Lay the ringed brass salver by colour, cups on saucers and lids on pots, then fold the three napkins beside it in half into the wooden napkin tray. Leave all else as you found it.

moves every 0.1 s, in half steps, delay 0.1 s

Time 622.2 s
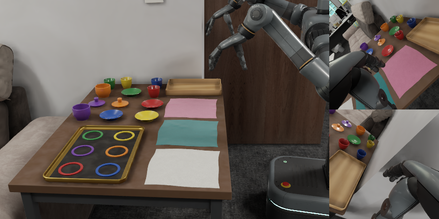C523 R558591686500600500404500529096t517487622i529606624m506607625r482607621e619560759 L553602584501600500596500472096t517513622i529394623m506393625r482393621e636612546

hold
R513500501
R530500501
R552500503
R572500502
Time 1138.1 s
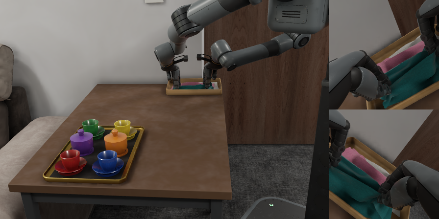C523 R540643653485599501497498600000t516540624i524552625m506549625r486543557e636588645 L506643655515599501489502401000t517462624i524450625m506452625r486457556e513553555

R502488511504502501500 L503488514503502499500
R503490514503502503500 L503488516503504497500
R503490514503502503500 L501490515503504497500
R503492516504502501500 L502492518503502497500
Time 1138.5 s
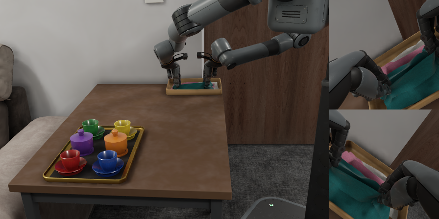C523 R540641656484599503498497600000t516540624i524552625m506549625r486543557e637587646 L507641658516599502487504401000t517462624i524450625m506452625r486457556e514553557

R503496516504502500500 L501496520503502499500
R503498516504502501500 L503498520503502499500
R502500518502502501500 L503502520503502499500
R504504519502502501500 L503504520502502501500
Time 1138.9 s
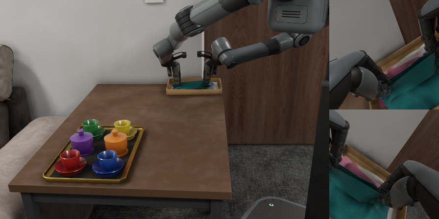C523 R541640659483598506500494600000t516540624i524552625m506549625r486543557e637587647 L507640662518598503485506401000t517462624i524450625m506452625r486457556e517554561

R504506517500502500500 L503506520
R503506516 L501506520500502500500
R502506518498502499500 L502508518497502501500
R503506514497502501500 L501506513
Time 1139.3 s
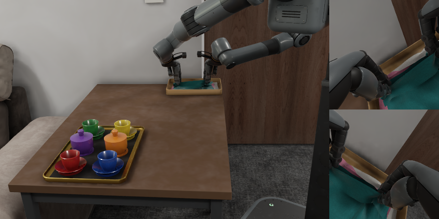C523 R541641663483598506501494600000t516540624i524552625m506549625r486543557e638586648 L508641666518598504484507402000t517462624i524450625m506452625r486457556e522555568

R503506510 L501502509
L501502503
L500500500498500499500
L500500500
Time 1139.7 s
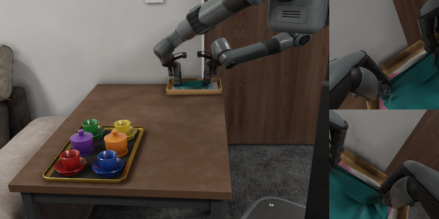C523 R541642665483598505502495600000t516540624i524552625m506549625r486543557e638586648 L508642668517598503484506402000t517462624i524450625m506452625r486457556e527555573

hold
hold
hold
R499500497 L499500497
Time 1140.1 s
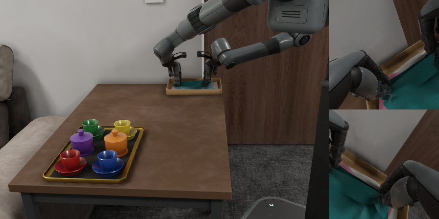C523 R541642665483598505502495600000t516540624i524552625m506549625r486543557e638586648 L508642668518598502483505401000t517462624i524450625m506452625r486457556e527555574

R500500494498500499500 L498502493499498502500
R499502491 L498502489
R499502487496498499500 L497504484499498502500
R497502484 L496504483497498501500
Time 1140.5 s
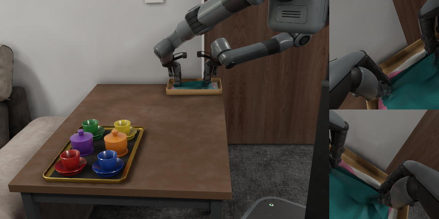C523 R541643664483598505502496600000t516540624i524552625m506549625r486543557e638586648 L508642667517599502484504401000t517462624i524450625m506452625r486457556e525555571

R499500487498498499500 L497502484497498501500
R499502487496498499500e497498503 L497502484497498501500e479492481
R499502487496498499500 L497502484497498501500
R499500487498498499500 L497500484497498501500
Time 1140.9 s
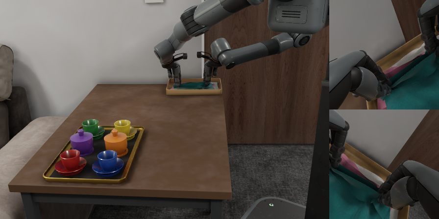C523 R541643661484599502500498600000t516540624i524552625m506549625r486543557e637587648 L507643664516599500486503401000t517462624i524450625m506452625r486457556e521555566

R499500485498498499500 L498500482
R500500489498498499500 L499500487498498499500
R498500493 L499500491
R500500496
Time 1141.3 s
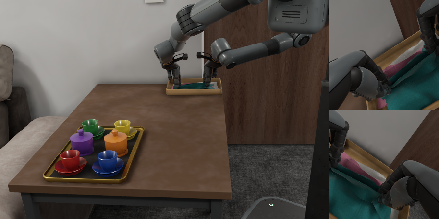C523 R541643658484599500499500600000t516540624i524552625m506549625r486543557e637587647 L507643660516599499488501401000t517462624i524450625m506452625r486457556e517554562

hold
hold
R501500503 L501500503
R502500507 L502500507500502500500
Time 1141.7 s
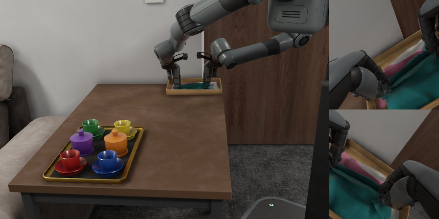C523 R540643658484599500499500600000t516540624i524552625m506549625r486543557e637587647 L507643660516599499488501401000t517462624i524450625m506452625r486457556e517554562

R502500511 L501500513
R503500516500502500500 L502502518500502500500
R504500519 L504502519
R504498517502502501500 L502498518500502500500
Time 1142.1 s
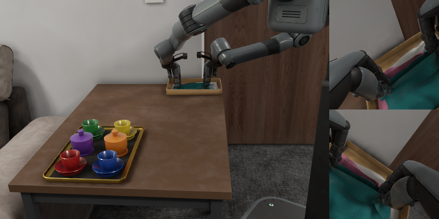C523 R541643660484599500499500600000t516540624i524552625m506549625r486543557e637587647 L507643663516599499486501401000t517462624i524450625m506452625r486457556e520554565

R503494514 L501494513
R502490511 L502490511
R502486507 L502486507
R501484503 L499484502
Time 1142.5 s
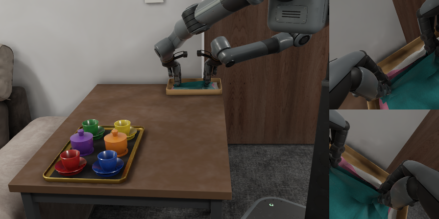C523 R541642663484599501500499600000t516540624i524552625m506549625r486543557e638586648 L508642666516599498486501401000t517462624i524450625m506452625r486457556e522554569

R500482496 L497482497
R498484493 L498482493
R499484491498498499500 L500484489500498500500
R499484491 L500484489
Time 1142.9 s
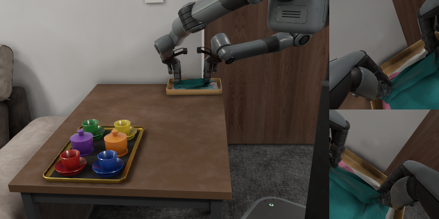C523 R541638663484599501500499600000t516540624i524552625m506549625r486543557e638586649 L507638665516599498486501401000t517462624i524450625m506452625r486457556e519552566

R499484491 L500484489
R499484491498498499500 L500484489497500501500
R500488494 L499488491e486484491
R501492496 L500492496e491488495
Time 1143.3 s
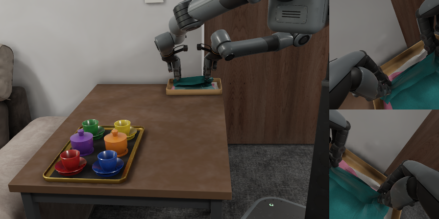C523 R541635661485599499498500600000t516540624i524552625m506549625r486543557e638586649 L507635663515599498487500401000t517462624i524450625m506452625r486457556e515550562

Re500496506 L501496498e497494497
hold
R500500500
hold
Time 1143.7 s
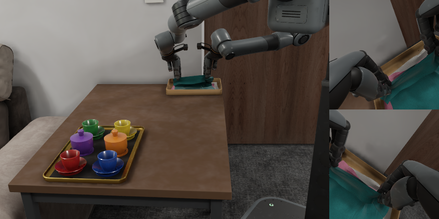C523 R541634660485599499498500600000t516540624i524552625m506549625r486543557e638586649 L507634662515599497487500401000t517462624i524450625m506452625r486457556e514548561

hold
R500500496 L500500496500498500500
R499500491 L497500490
R497502484 L496502483500498500500
R498502478502498501500 L496504477501496498500
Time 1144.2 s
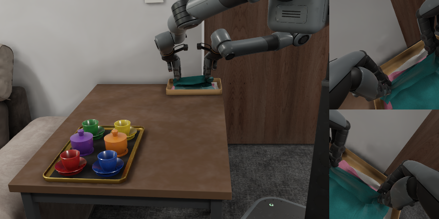C523 R541634659485599499498501600000t516540624i524552625m506549625r486543557e638586649 L507634661515599498488499401000t517462624i524450625m506452625r486457556e513548560

R498504478502496501500 L497504475
R500506478 L497504475502496501500
R499508480500498500500 L498506476500496500500
R498508482500496500500 L498510478
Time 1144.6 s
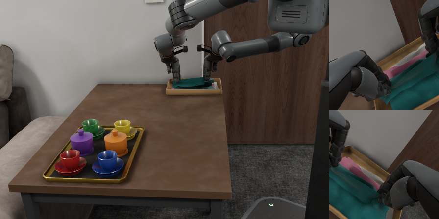C523 R540635655484599500496500600000t516540624i524552625m506549625r486543557e637587647 L506635656515599499490500400000t517462624i524450625m506452625r486457556e510547555

R497512484 L497512480500496500500
R499514485500496500500 L497512480
R498510489 L497510484500498500500
R498506493 L500508489500498500500
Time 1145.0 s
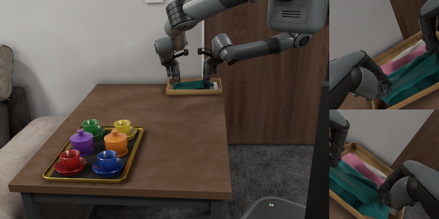C523 R540637651484599499494500600000t516540624i524552625m506549625r486543557e637587646 L506637651516599499493500400000t517462624i524450625m506452625r486457556e508548550

hold
hold
hold
R502502501 L499502502
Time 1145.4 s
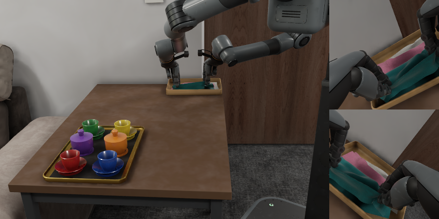C523 R539638650484599499493500600000t516540624i524552625m506549625r486543557e637588645 L506638650516599499494500400000t517462624i524450625m506452625r486457556e508548549

R501504503 L500504504
R502508505498500499500 L501508509500502500500
R503510508 L500510511500504500500
R503512510499502502500 L501510513
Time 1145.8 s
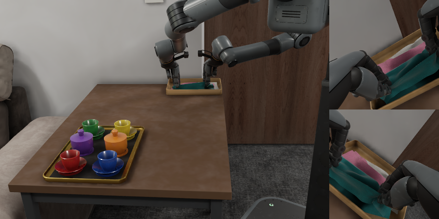C523 R540640651485599499493500600000t516540624i524552625m506549625r486543557e637588645 L506640651516599499493500400000t517462624i524450625m506452625r486457556e509549551

R502510511 L501508513500502500500
R501508513500502500500 L503506514500502500500
R503504514 L501506515500502500500
R503502514500502500500 L500504517500502500500
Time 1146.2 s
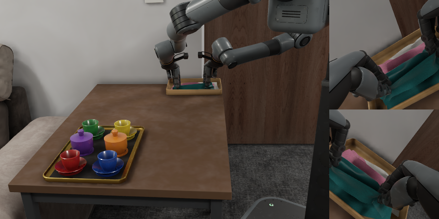C523 R540642654484599499495500600000t516540624i524552625m506549625r486543557e638587646 L506642655516599499491500400000t517462624i524450625m506452625r486457556e512551554

R503502516 L502502518
R503502516e500494511 L502500518
R503502516500502500500e502494511 L502500518500502500500
R502502511 L499502513
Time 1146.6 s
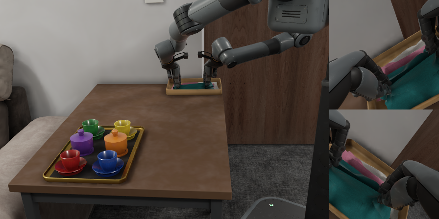C523 R541642657484599499496500600000t516540624i524552625m506549625r486543557e638587647 L507642658516599498490500401000t517462624i524450625m506452625r486457556e515552559

R502500507 L502502507
L501500503
hold
hold
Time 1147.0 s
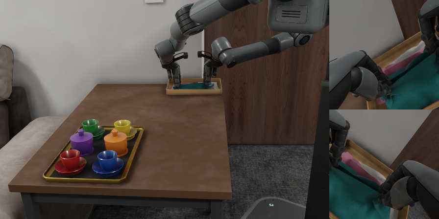C523 R541642658484599499496501600000t516540624i524552625m506549625r486543557e638586648 L507642660516599498489500401000t517462624i524450625m506452625r486457556e517553561

R500504500 L500504500
R500508500 L500508500
R500510500 L500510500
R500508500 L498508499
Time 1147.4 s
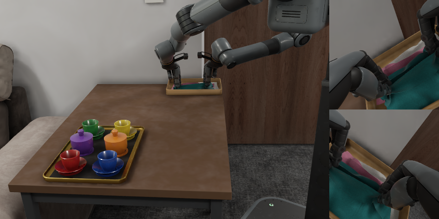C523 R541643658484599499496500600000t516540624i524552625m506549625r486543557e638586648 L507643660516599498489500401000t517462624i524450625m506452625r486457556e517554562

R501506498 L500506500
R501504498 L500504500
hold
hold
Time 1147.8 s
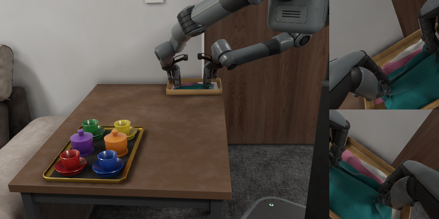C523 R541645658484599499496500600000t516540624i524552625m506549625r486543557e638587647 L507645660516599498489500401000t517462624i524450625m506452625r486457556e518555563

hold
R502502501
L500502500
R500504500
hold
R500502500
R500502500
L500502500
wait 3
Rt503519492i499490496m500494495r500499501 L499502497t502480492i499509496m500506495r500500502
R501502498t501501498i501506501m500508499r500498506 Lt501498497i501492501m500491499r500501505
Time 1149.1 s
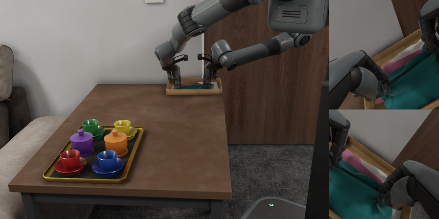C523 R541645658484599499496500600000t516540624i524552625m506549625r486543557e638587647 L507645660516599498489500401000t517462624i524450625m506452625r486457556e518555563

R500502496t501486500i502516500m500518500r500499507 L500502496t500513499i502483500m500480500r500502509
R500502496t500482500i502518500m500520501r500500507 L500502496t500517500i502482500m500481500r500502508
R500500494t500481501i502520499m500516501r500499505 L500500494t499518501i502483499m500480500
R500500494t500491500i501513498m500511501 L500500494t500508500i501493499m500485500r500500503
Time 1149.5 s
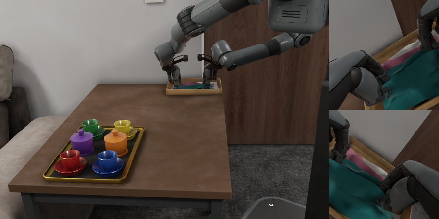C523 R541646658484599499496500600016t517531624i525564625m506563624r487542563e638587647 L507645659516599498489500401016t517469623i525436625m506438624r487459564e518555562

R498502493i501508497m500508500r500499502 L498500493m500489500r500500501
R498502493 L498500493i500501500
R500500494t500501500i500498500 L500502494
R500502494t500507499i500501501m500501500 L500502494m500500501
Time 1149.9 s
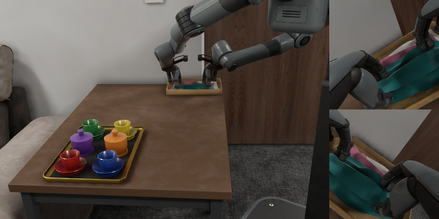C523 R541646656484599499496500600036t517522624i526576623m506574624r487540566e638587646 L507645657516599498489500401035t517477623i526429624m506423624r487460567e517555560

R500502494t501515497i500496501m500494499r500500498 L498502493m500502501
R500502494t502522494i499493500m500489498r500500497 L498504493m500504501
R498502493t502521493i499491499m500488497 L498504493m500505501
R500502496t501512496m500493498r500500497 L500502494m500505500
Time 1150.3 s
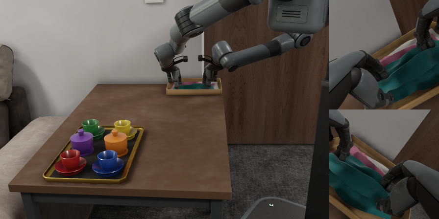C523 R541646655484599499496500600020t518535621i526573624m506570623r487541565e638587646 L507645656516599499489500401034t517477623i526429625m506424624r487460567e516555559

Rt500501501i500497500m500497500r500500497 Lm500504500
Rt499493504i500501501m500501502 Lm500504500
R500500500t499491504i500502501m500502502r500500497
Rt499493503 Lt500498500i500501500m500501500
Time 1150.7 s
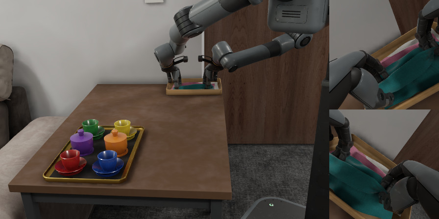C523 R541646654484599499496500600005t518544619i525568623m506564622r487541562e638588645 L507645656516599499489500401032t517477623i526429625m506429624r487460567e515554558

Rt499495502m500501501r500501497 Lt500493499i500504499m500503499r500500498
Rt499496501m500502501r500501499 Lt501489498i499506499m500504499r500500497
Ri500501501r500501501
Rt500498501r500500503 Lt500496500r500500497
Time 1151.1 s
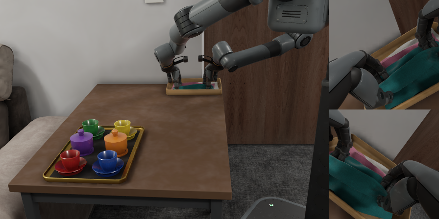C523 R541646654484599499496500600014t517536622i526569624m506564623r487541559e638588645 L507645656516599498489500401023t517472622i525433624m506432624r487460565e515555558

Ri500501501 Lt500501500r500500497
Rt500499501i500501500m500502501r500499503 Lt499503501
Li500500501m500500501r500500497
Rm500501501r500499502 Lt500502501r500499498
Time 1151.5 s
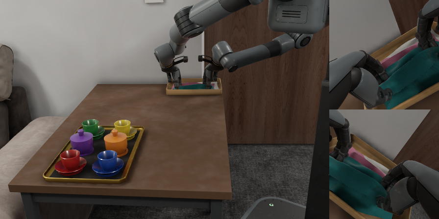C523 R541646654484599499496500600017t517534623i526570625m506565623r487541562e638588645 L507645656516599498489500401018t517469622i525435624m506434623r487460562e515555558

Rr500500502 Lt500502501r500499500
Lr500500502
Lr500500503
Rr500500501 Lr500501503
